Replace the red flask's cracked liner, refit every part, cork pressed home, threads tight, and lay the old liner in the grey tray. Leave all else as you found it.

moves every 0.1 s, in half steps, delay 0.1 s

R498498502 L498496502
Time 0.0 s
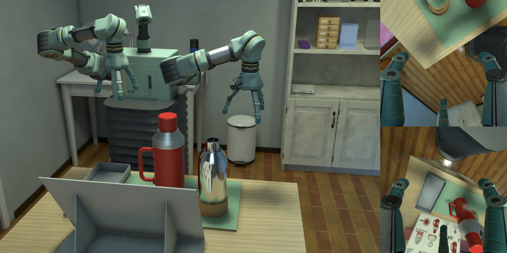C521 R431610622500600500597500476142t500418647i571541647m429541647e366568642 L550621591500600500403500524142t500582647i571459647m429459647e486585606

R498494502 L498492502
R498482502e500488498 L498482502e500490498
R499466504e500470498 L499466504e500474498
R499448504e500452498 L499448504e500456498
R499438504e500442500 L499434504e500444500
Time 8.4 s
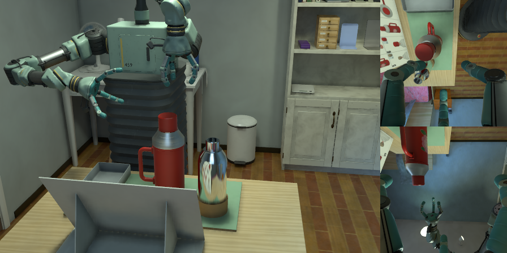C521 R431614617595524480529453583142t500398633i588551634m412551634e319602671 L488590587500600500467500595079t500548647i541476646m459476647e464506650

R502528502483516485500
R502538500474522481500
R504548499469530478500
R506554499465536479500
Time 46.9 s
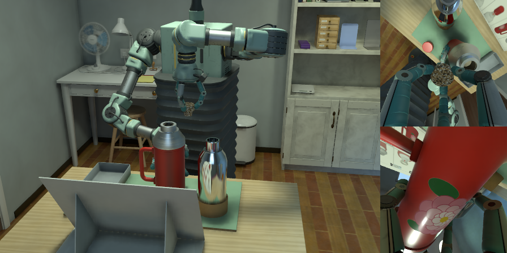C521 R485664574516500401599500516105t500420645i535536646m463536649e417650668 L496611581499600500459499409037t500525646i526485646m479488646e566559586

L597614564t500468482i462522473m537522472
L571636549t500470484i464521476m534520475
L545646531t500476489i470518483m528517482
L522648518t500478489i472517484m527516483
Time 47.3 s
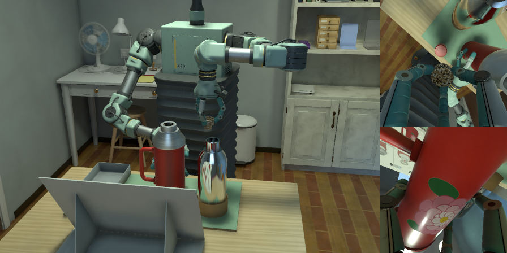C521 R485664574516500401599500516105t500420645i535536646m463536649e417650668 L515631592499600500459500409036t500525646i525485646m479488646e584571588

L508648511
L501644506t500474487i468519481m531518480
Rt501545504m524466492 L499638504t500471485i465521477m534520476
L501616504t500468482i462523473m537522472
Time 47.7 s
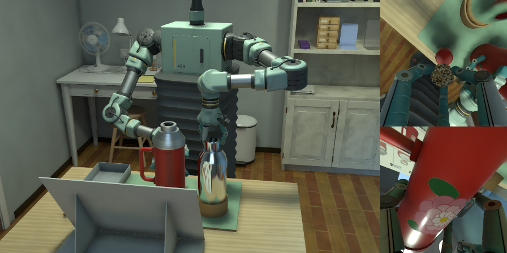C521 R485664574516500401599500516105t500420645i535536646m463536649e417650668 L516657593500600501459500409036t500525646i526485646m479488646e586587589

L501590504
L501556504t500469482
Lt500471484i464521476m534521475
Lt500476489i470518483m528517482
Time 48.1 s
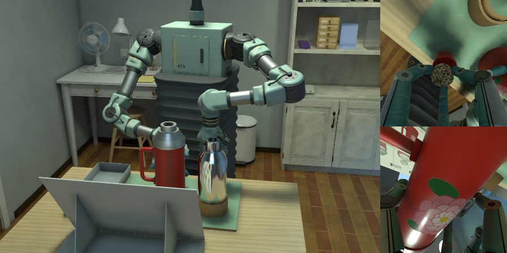C521 R486664574516500401599500516105t500419645i535536646m463536649e417650668 L517672594500600501459500409036t500525646i525485646m479488646e585597590

L498500502
Lt500473486i467520479m532519477
Lt500470483i463522475m535521473
Lt500475488i469518482m529518481
L498498502t500491497i489507496m511507496
Lt500501500i501500500m499500500
Lt500502500i502499500m498499500
L498496502t500503500i502499500m497499500
L500480502t500504500i503498500m497498500
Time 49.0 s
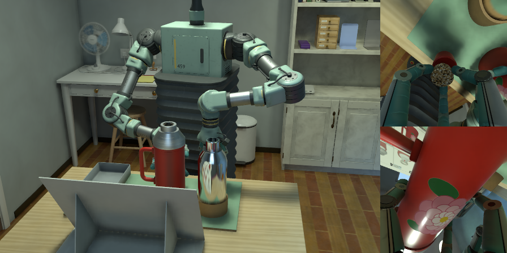C521 R486664574516500401599500516105t500419645i535536646m463536649e417650668 L517672594500600500459500409041t500527646i528484646m477487646e585598590

L500458502t500514500i511494500m487493500
L500422502t500521500i517490500m482489500
L498392502t500526500i522487500m477486500
L498364502t500527500i524486500m476486500
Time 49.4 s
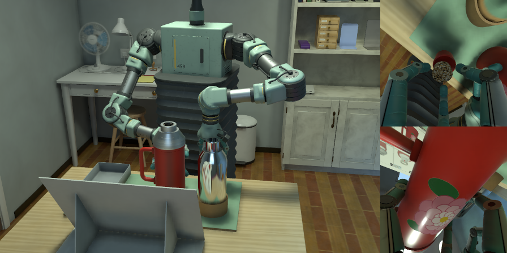C521 R486664574516500401599500516105t500419645i535536646m463536649e417650668 L517667594500600500459500409063t500539646i536479646m467481646e586595590

L498350502500508498500t500522500i520488500m478488500
L496344501500538498500t500515500i511493500
L489344498500576498500
L471352488502610500500
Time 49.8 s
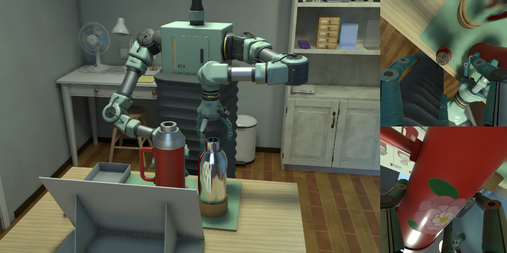C521 R486664574516500401599500516105t500419645i535536646m463536649e417650668 L517643593500600500453500412121t500568647i561465647m441466647e586580589

L452366475502632500500m499499500
L431398463502642500500
Rt501546504m523466492 L415428452500646500500
L405462446500646500500
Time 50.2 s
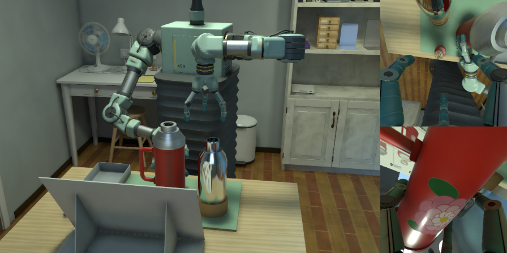C521 R486664574516500401599500516105t500419645i535536646m463536649e417650668 L510621589500600500408500462126t500571647i561464647m438465646e580562588

L402480443498646500500
L405494444498644500500
L409496447498642502500
L421502455498642502500
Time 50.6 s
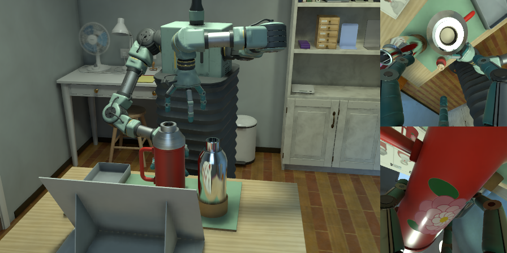C521 R485664574516500401599500516105t500419645i535536646m463536649e417650668 L494616580501600501410500544126t500571647i561464647m438464646e564554587

L435508464498644502500
L459530478498646500500
L477554488498646500500
L491582498500646500500
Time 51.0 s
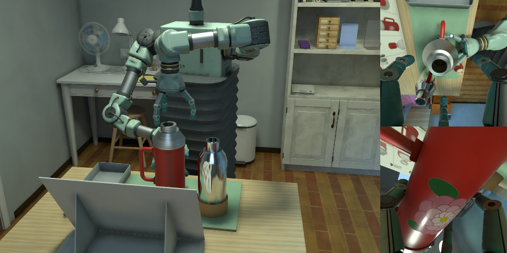C521 R485664574516500401599500516105t500420645i535536646m463536649e417650668 L482618573500600500472500596126t500571647i561464647m438464646e551552587

L498600500500644500500
L501592504500624500500
L501570504500596500500
L501540504500558502500
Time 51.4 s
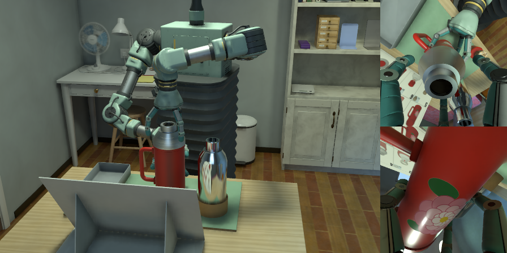C521 R485664574516500401599500516105t500420645i535536646m463536649e417650668 L481633572500600500552500586126t500571647i561464647m438464646e549559585

hold
L501504504500510500500
hold
hold
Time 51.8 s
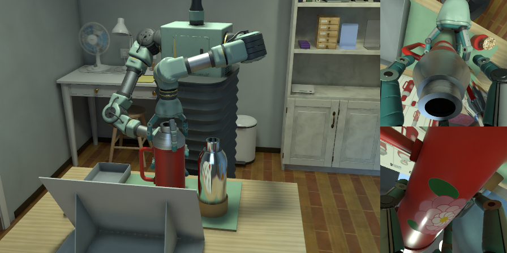C521 R485664574516500401599500516105t500420645i535536646m463536649e417650668 L481638572500600501572500570126t500571647i561464647m438464646e548562585

Rt501546504i473463488m522466493
Rt501546504 L500496502
Rt501546504 Lt500496500i498502500m503502500
Rt501546504 Lt500494500i496503500m505503500
Rt501546504 Lt500495500
Rt501546504 Lt500497500i496502500m505503500
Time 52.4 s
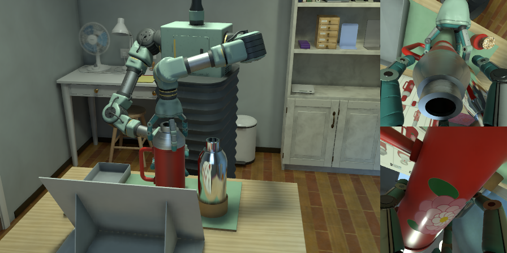C521 R485664574516500401599500516105t500419645i535536647m463536649e417650668 L481638572500600500572499569121t500568647i560466647m440466646e548562585

Rt501546504 Li496502500m505503500
Rt501546504i473463487 Lt500499500i496502500m505503500
Rt501546504 Lt500498500i496503500m501500500
Rt501546504 Lt500497500i499500500
Rt501546504 Lt500496500i500499500
Rt501546504 Lt500496500i500499500
Rt501546504 Lt500497500
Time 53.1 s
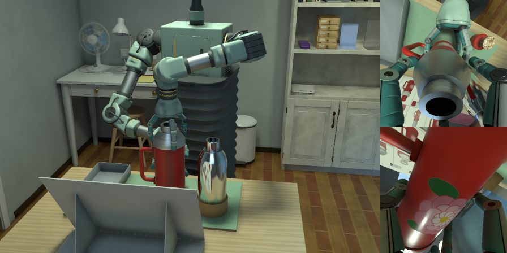C521 R485664574516500401599500516105t500419645i535536646m463536649e417650668 L481638572500600500572499569111t500563647i555468646m444468646e548562585

Rt501546504 Lt500498500
Rt501546504 Lt500498500i500501500
Rt501546504
Rt501546504
Rt501546504 Lt500498500i493504501m508505501
Rt501546504 Lt500483499i473515499m527516499
Rt501546504 Lt500469496i456525492m544525492
Rt501546504 L501498504500496500500t500464493i451528487m550528487
Rt501546504 L499498504500464500500
Rt501546504 L499498504498426500500e502516498
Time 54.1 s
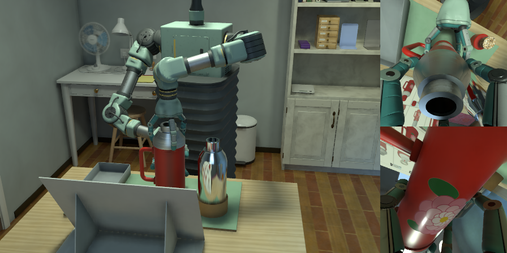C521 R485664574516500401599500516105t500419645i535536646m463536649e417650668 L481638572500600500572500570103t500556647i553470647m446469647e548562585

Rt501546504 L497496505498386500500i450525487m547529487
Rt501546504 L495496505500364500500i448522487m545530487
Rt501546504 L495496503500350500500
Rt501546504 L496496503500348500500
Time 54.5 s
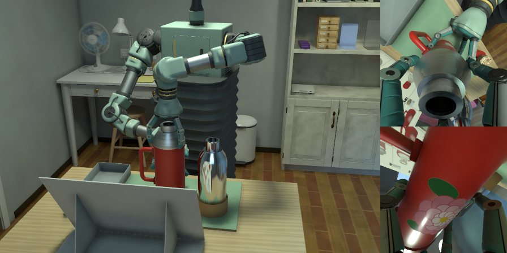C521 R485664574517500401599500517105t500419645i535536646m463536649e416650668 L481638572500600500527500596103t500557647i555472647m448469647e548564585

Rt501546504 L496496503498348500500
Rt501546504 L498496500498348500500
R500496502t501546504 L498496500498348500500e497530496
Rt501546504 L500496500500348500500
